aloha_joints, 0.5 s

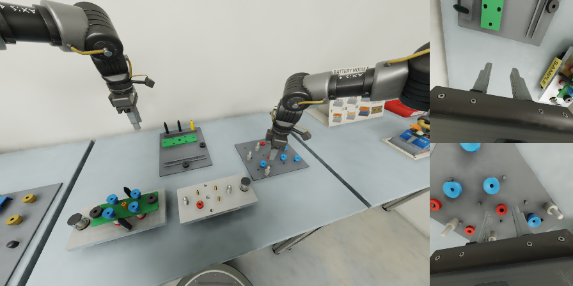R joints 116 24 -128 96 -61 21 84, 559 -235 898, 0 0 -100, -97 26 0, 38. L joints 132 26 -134 87 -70 39 -109, 570 300 1043, 0 0 -100, -96 -29 0, 36. Torso joints 651. Base. Head 1 43. Camera 133 2 1352, 73 1 -68, 2 -100 0
[2.310, 0.448, -2.335, 1.527, -1.216, 0.672, -1.904, 0.33, 2.019, 0.420, -2.228, 1.677, -1.071, 0.361, 1.471, 0.35, 0.651, 0.000, 0.000, 0.000, 0.020, 0.751]

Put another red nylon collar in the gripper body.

[2.310, 0.447, -2.335, 1.525, -1.216, 0.673, -1.905, 0.33, 1.969, 0.434, -2.191, 1.670, -1.094, 0.318, 1.458, 0.35, 0.651, 0.000, 0.000, 0.000, 0.017, 0.750]
